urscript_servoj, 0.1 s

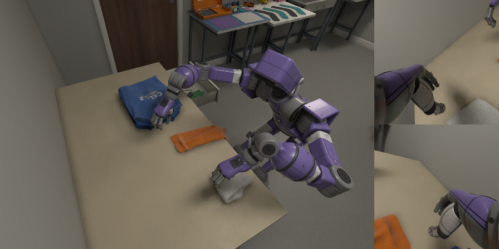R joints 133 41 -72 80 77 -69 16, 693 -166 932, 10 3 -99, 91 40 10, 38, tips 15 21 124, 21 74 125, 4 74 125, -12 75 122. L joints 131 56 -67 104 70 -78 37, 618 216 947, 14 -2 -99, -98 17 -14, 43, tips 15 -18 124, 21 -76 126, 4 -76 126, -13 -76 122. Torso joints 220. Base. Camera 952 510 1697, -34 -59 -73, -88 48 2
servoj([2.3129, 0.7136, -1.2573, 1.3957, 1.3475, -1.2120, 0.2759]) # right
rq_move(155) # right
set_thumb([0.015, 0.021, 0.124]) # right
set_index([0.021, 0.074, 0.125]) # right
set_middle([0.004, 0.074, 0.125]) # right
set_ring([-0.012, 0.075, 0.122]) # right
servoj([2.2814, 0.9740, -1.1650, 1.8169, 1.2161, -1.3628, 0.6519]) # left
rq_move(140) # left
set_thumb([0.015, -0.018, 0.124]) # left
set_index([0.021, -0.076, 0.126]) # left
set_middle([0.004, -0.076, 0.126]) # left
set_ring([-0.013, -0.076, 0.122]) # left
set_torso([0.220])
set_base([0.000, 0.000, 0.0000])

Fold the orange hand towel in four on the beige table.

servoj([2.2833, 0.7320, -1.2235, 1.3918, 1.4444, -1.2101, 0.1051]) # right
rq_move(151) # right
set_thumb([0.015, 0.019, 0.124]) # right
rq_move(141) # left
set_ring([-0.013, -0.075, 0.122]) # left
